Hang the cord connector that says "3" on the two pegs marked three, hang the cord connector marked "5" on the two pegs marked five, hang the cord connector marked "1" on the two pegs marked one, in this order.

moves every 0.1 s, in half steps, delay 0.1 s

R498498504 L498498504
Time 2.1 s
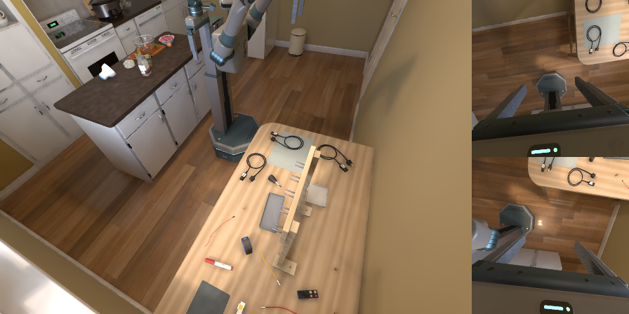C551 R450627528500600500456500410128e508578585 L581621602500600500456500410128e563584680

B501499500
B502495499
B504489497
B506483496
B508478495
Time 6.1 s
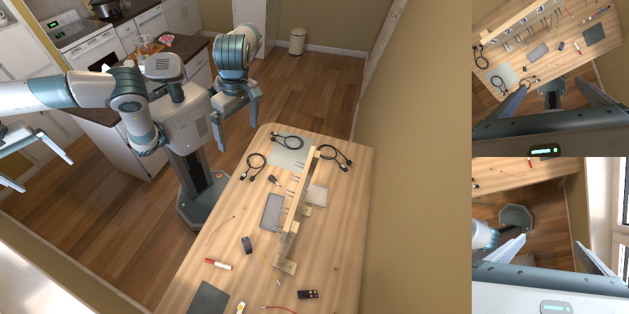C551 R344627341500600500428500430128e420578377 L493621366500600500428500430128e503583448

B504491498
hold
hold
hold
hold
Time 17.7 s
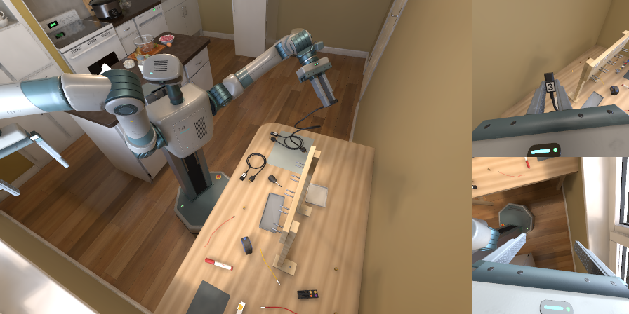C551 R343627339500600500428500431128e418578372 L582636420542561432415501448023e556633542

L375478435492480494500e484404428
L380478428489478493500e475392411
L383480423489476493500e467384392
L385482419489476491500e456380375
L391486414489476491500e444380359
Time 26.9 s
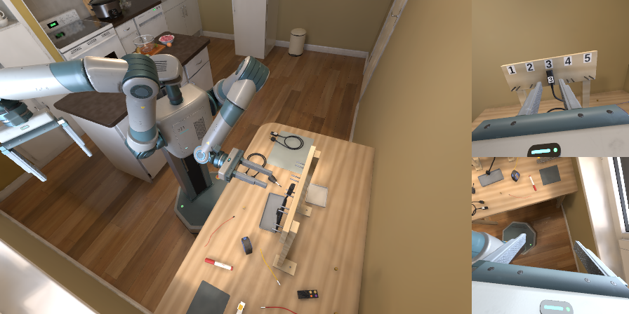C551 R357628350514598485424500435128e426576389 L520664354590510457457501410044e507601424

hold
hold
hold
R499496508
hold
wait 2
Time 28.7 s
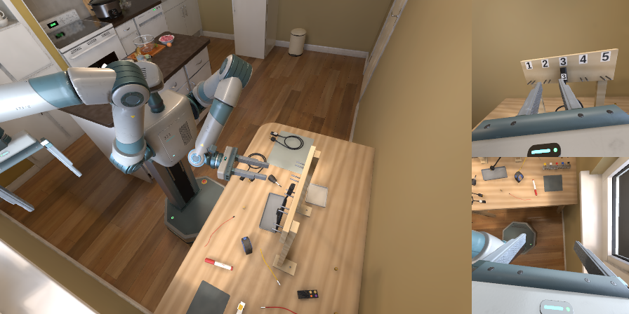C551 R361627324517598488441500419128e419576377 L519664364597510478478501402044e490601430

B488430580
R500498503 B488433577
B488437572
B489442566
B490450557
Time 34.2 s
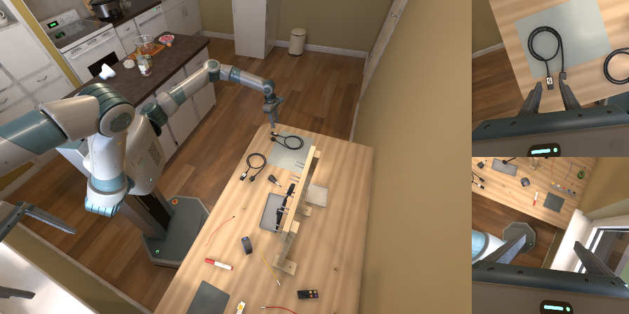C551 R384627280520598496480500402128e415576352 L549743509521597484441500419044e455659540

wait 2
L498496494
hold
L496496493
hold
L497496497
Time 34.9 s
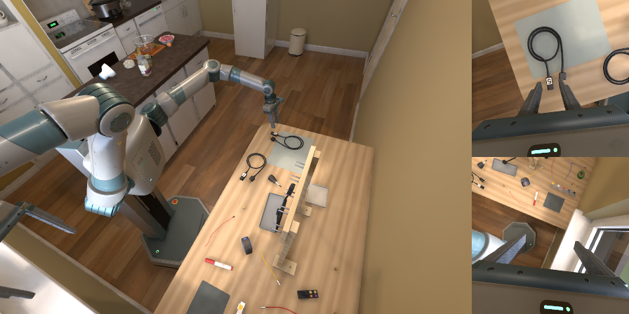C551 R384627280520598496480500402128e415576352 L549743509521597484441500419044e455659540

L499496498
hold
L499498498500500500496
L499516498
L502540499502498499496
L503566500
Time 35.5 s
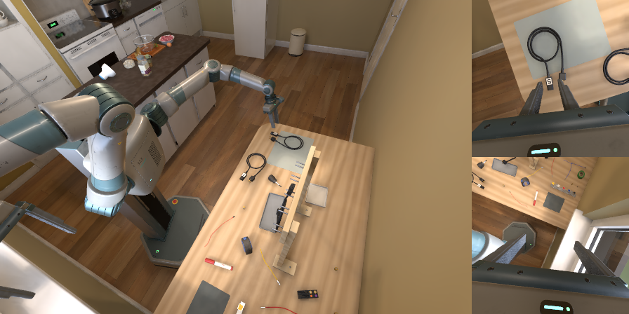C551 R384627280520598496480500402128e415576352 L549743509521597484441499419040e455659540

L506580500
L504582502e523536484
L503576500
L500562500
L499546498
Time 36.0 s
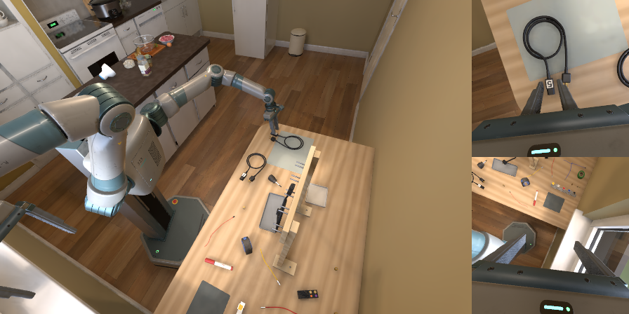C551 R384627280520598496480500402128e415576352 L551759509521597485442500419036e458666538

L499528498
L499512498
hold
L496498498500498500464
L497496500
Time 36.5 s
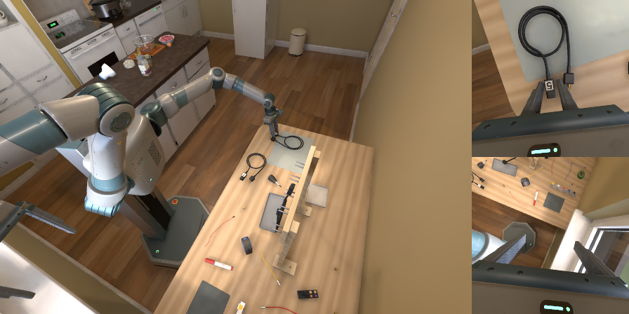C551 R384627280520598496480500402128e415576352 L551766509521597485442500419036e459669537

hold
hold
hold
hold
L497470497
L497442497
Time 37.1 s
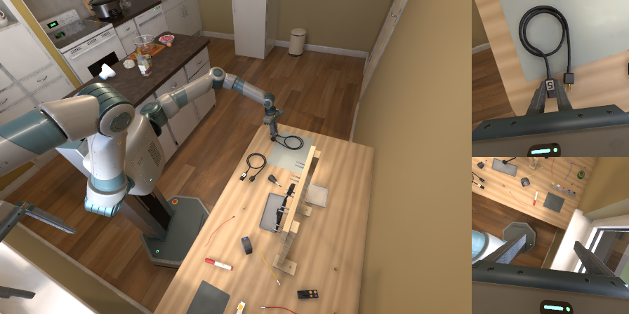C551 R384627280520598496480500402128e415576352 L551766509521597485443500418023e459669537

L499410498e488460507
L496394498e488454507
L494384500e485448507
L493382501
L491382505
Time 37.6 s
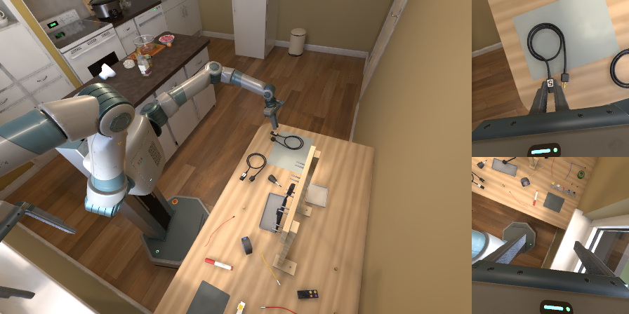C551 R384627280520598496480500402128e415576352 L551750509522597485443500418015e456662539

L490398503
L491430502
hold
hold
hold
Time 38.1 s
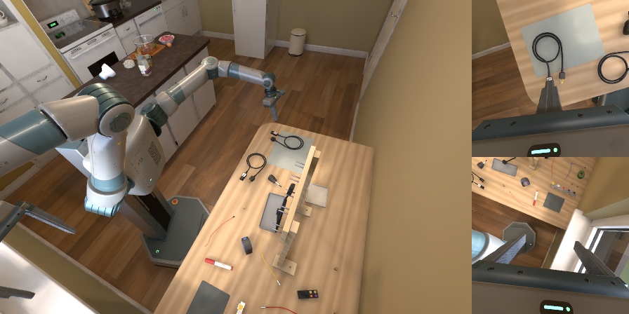C551 R384627280520598496480500402128e415576352 L549732510521597485443500418000e453655541

L499500498500500500540
L499514498500500500540
L500530497500500500537
L503548495
L503556495
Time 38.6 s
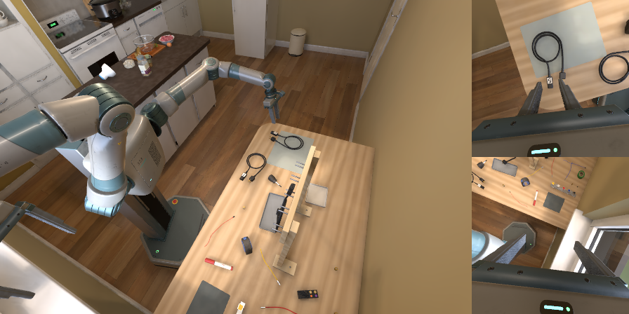C551 R384627280520598496480500402128e415576352 L550735510521597485443500418044e453656541

L503552495
L502542496
L499524496
hold
L497500497
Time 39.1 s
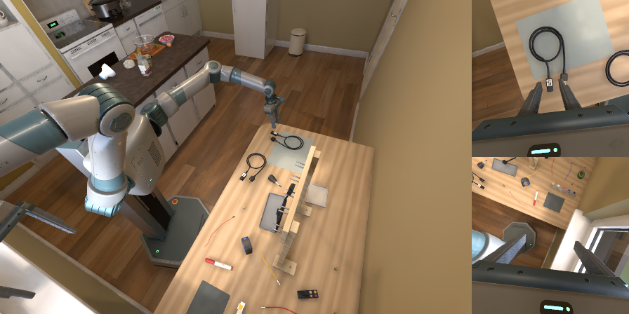C551 R384627280520598496480500402128e415576352 L551744509521597485443500418044e456660540

hold
hold
L498520501500504500496
L500544503500506500492e511516491
L498568504500508500500
L501578504502508499500
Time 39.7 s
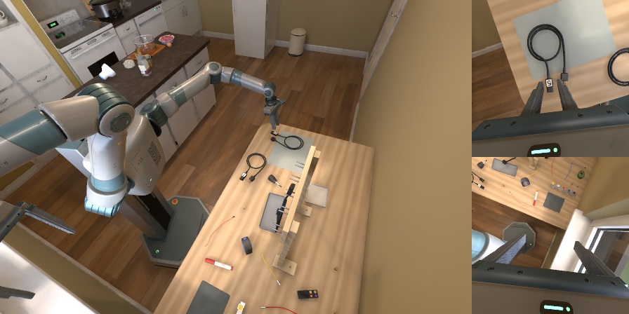C551 R384627280520598496480500402128e415576352 L551749509520597485441500419036e456662539

L500578503
L498570501
L498554501
L497540500
L499522498
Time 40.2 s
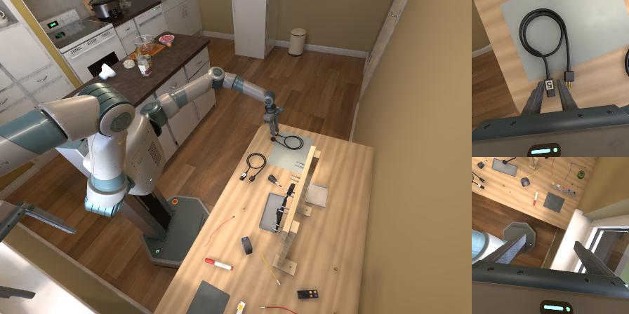C551 R384627280520598496480500402128e415576352 L551764510520597484439500421036e459669538

hold
hold
L497498500499500498464
hold
L497498500
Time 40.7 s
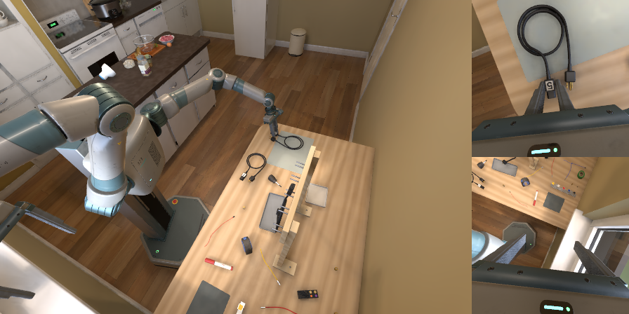C551 R384627280520598496480500402128e415576352 L551766510521597484439500421023e459670537

hold
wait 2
L499472498e500482497
L499444498
L499410498
L496390498
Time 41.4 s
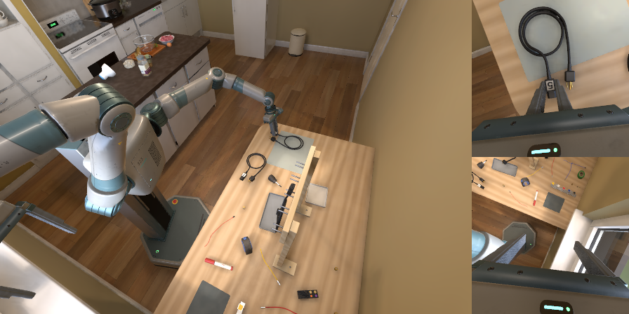C551 R384627280520598496480500402128e415576352 L551765510521596484439500421023e458668538

L494382500
L493380501e490452506
L491382502
L488382505
L485382507
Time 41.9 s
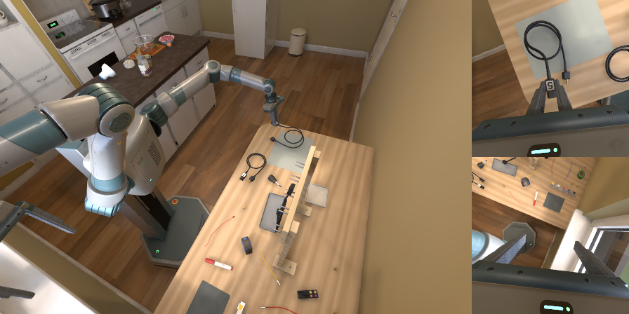C551 R384627280520598496480500402128e415576352 L550741511521596484439500421023e454659541

L482382510
L477382514e482460507
L474384516e481456505
L471386519
L469388519
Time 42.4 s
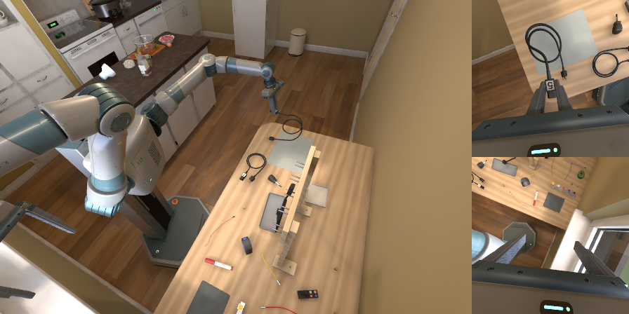C551 R384627280520598496480500402128e415576352 L547717513521596484439500421023e450651543

L467388520
L465388521
L465388524e483462501
L464386522e482458500
L463386518501504502500
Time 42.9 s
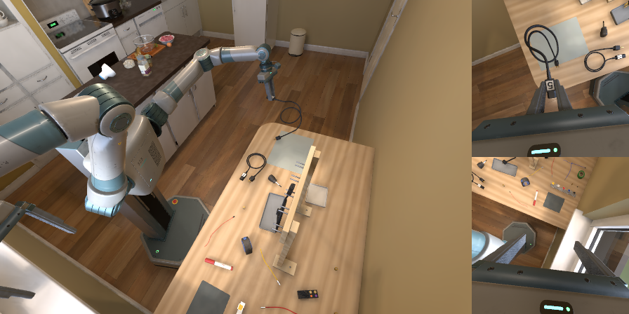C551 R384627280520598496480500402128e415576352 L541695518521596484439500421023e444644545

L461386509501508502500
L458386491500518500500
L453388469500528500500
L449400436500544500500e499460483
L447414409500556500500e506460476
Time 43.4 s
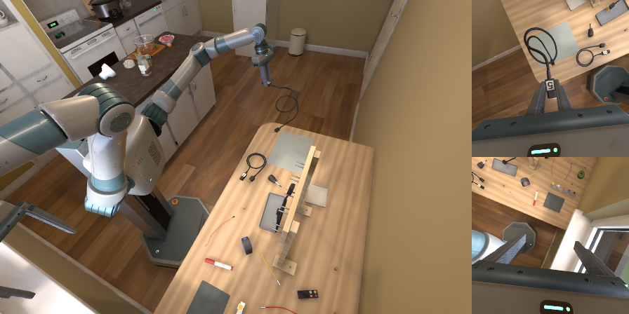C551 R384627280520598496480500402128e415576352 L533672519519597482432500426023e441636544

L447428387501566502500e514460470
L450438378501568502500e524464464
L455446371505570503500e532462455
L458454368508568504500e540460445
L462460365511566504500e545456436
